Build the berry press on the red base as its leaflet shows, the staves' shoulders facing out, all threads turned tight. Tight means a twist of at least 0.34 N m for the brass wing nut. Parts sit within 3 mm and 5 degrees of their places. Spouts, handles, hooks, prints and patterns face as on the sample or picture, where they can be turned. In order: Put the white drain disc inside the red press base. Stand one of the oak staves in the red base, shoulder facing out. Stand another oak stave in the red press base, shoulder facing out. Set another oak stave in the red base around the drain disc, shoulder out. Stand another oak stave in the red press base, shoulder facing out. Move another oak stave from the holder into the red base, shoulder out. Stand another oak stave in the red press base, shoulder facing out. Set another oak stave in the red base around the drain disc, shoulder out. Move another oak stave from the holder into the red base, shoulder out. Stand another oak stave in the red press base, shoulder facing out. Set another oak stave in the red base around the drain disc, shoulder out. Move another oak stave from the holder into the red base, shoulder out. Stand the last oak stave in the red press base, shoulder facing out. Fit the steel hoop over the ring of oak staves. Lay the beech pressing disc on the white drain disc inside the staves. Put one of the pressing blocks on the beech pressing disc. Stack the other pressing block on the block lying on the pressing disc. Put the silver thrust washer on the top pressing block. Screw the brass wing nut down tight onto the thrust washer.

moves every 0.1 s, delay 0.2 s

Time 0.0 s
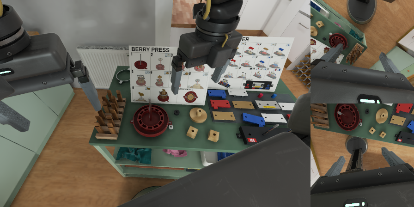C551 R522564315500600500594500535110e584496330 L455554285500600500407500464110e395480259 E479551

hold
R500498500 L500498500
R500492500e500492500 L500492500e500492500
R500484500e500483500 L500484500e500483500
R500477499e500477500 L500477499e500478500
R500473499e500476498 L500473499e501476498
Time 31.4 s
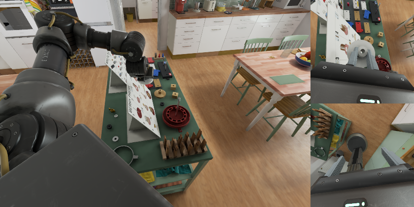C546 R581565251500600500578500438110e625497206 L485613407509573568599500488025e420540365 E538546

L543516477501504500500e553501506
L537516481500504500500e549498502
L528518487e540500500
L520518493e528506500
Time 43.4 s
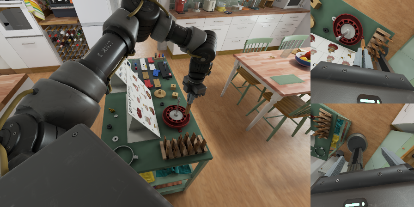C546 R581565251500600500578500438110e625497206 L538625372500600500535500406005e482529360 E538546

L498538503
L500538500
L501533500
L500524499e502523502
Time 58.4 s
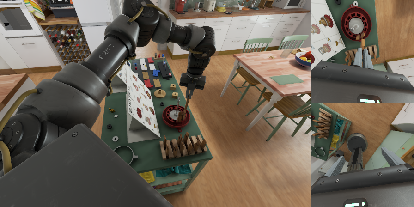C546 R581566251500600500578500438110e625498206 L540624380500600500596500471005e484532361 E538546

L503538507501501499500
L500539501
L499536500500500500500
L499529499
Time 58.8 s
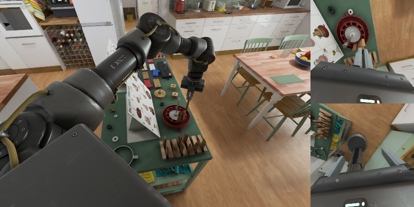C546 R581566251500600500578500438110e625498206 L543637386500600500594500467005e492542359 E538546

L500520499
L501511500
L500505500e500508501
Le498508502
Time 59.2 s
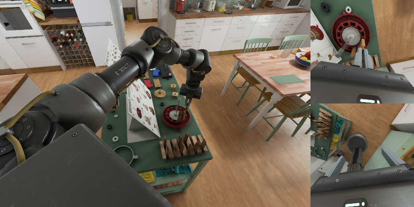C546 R581566251500600500578500438110e625498206 L543648386500600500594500467005e494551359 E538546

hold
hold
hold
hold
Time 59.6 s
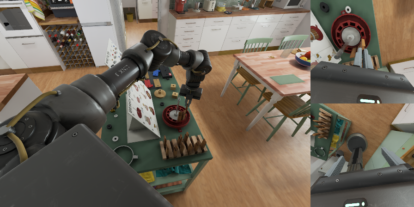C546 R581565251500600500578500438110e625498206 L544648386500600500594500467005e494553359 E538546

L500502498
L501503497
L500505498
L500506499
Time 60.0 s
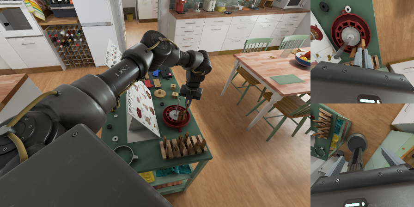C546 R581565251500600500578500438110e625497206 L543649386500600500594500467005e493553359 E538546

L500508500
L501509500
L500510500
L499510500
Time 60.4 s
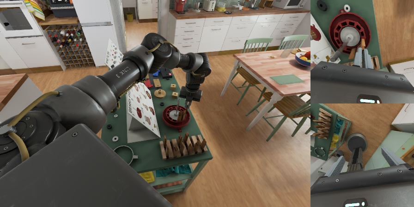C546 R581565251500600500578500438110e625497206 L544652386500600500594500467005e494555359 E538546

L499508500
L500505500
L500503500
hold
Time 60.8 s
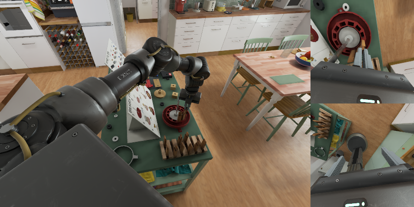C546 R581565251500600500578500438110e625497206 L544655386500600500594500467005e494558359 E538546

hold
hold
L500502500500500500523
hold
hold
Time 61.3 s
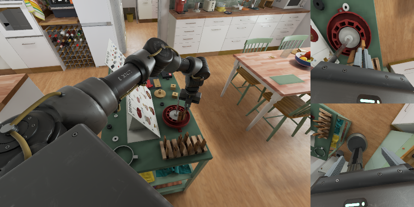C546 R581565251500600500578500438110e625498206 L544655386500600500594500467005e495559359 E538546

hold
hold
hold
L499497499
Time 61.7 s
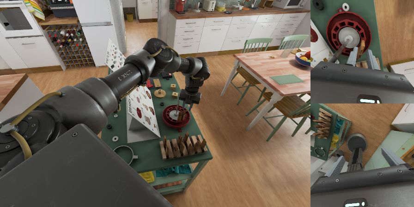C546 R581565251500600500578500438110e625497206 L544656386500600500594500467028e495559358 E538546

L499488499
L498479498
L490476488500496500500
L480479475500492500500
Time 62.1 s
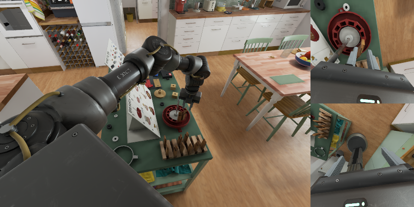C546 R581565251500600500578500438110e625497206 L544653385500600501594500467028e494557359 E538546

L471488462500488500500e460485517
L465497454499485500500e460492515
L461502450499484500500
L461503450499483500500
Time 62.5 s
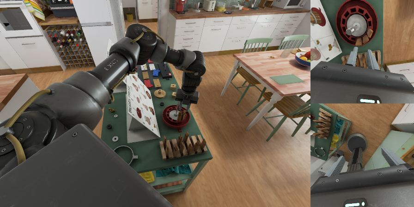C546 R581566251500600500578500438110e625498206 L535646374500600501598500479028e482550364 E538546

L463503450499483500500
L463504451499484501500
Re500501500 L466510455499486501500e486509503
L472516463499488500500e492513502
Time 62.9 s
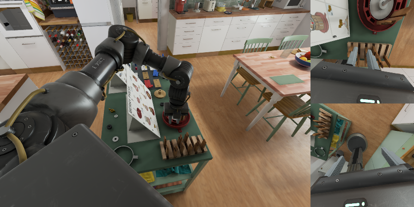C546 R581566251500600500578500438110e625498206 L519647353501600501600499504028e467552369 E538546

L483523478499493500500
L494527492
L500525499
L500520500
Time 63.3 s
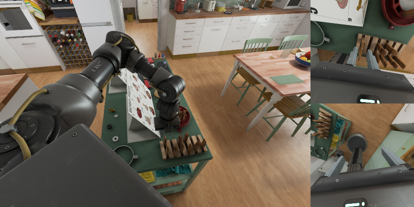C546 R581565251500600500578500438110e625498207 L509654340501600500598499517028e463557370 E538546

L500511500
hold
hold
hold
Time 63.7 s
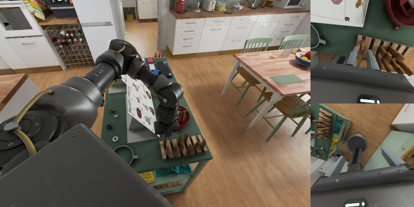C546 R581565251500600500578500438110e625498206 L509661340500600500598500517028e464563369 E538546

L500500501500499500472
L500500501
hold
hold
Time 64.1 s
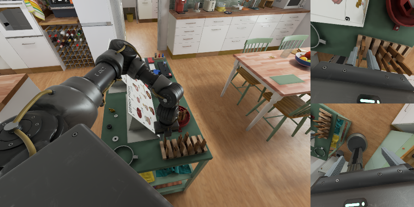C546 R581565251500600500578500438110e625498206 L509661340500600500598500518028e464563369 E538546

hold
hold
L500498500
L500489500
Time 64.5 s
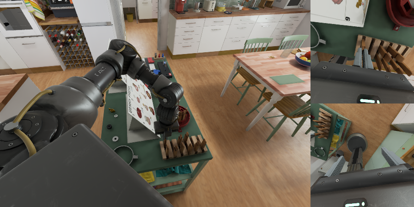C546 R581565251500600500578500438110e625498206 L509661340500600500598500518005e464563369 E538546

L500477500
L500464499
L500455499e498464500
L500447500e498452498
